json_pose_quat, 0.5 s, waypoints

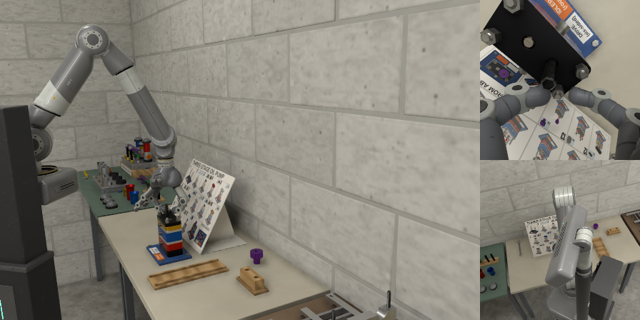R 277 -369 140, 0 0 -100, 9 100 0, 20, tips 0 -23 158, 30 125 157, 0 20 160, -30 125 157. Base. Camera -1094 -1044 645, 94 27 -21, 27 -96 -3
{"arm": {"position": [0.277, -0.369, 0.140], "rotation": [0.000, -0.046, -0.999, 0.001], "gripper": 0.020, "thumb": [0.000, -0.023, 0.158], "index": [0.030, 0.125, 0.157], "middle": [0.000, 0.020, 0.160], "ring": [-0.030, 0.125, 0.157]}, "base": [0.000, 0.000, 0.000]}

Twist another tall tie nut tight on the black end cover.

{"arm": {"position": [0.277, -0.370, 0.140], "rotation": [0.000, -0.002, -1.000, 0.001], "gripper": 0.014, "thumb": [0.000, -0.019, 0.158], "index": [0.030, 0.124, 0.157], "middle": [0.000, 0.017, 0.160], "ring": [-0.030, 0.126, 0.156]}, "base": [0.001, 0.000, 0.000]}
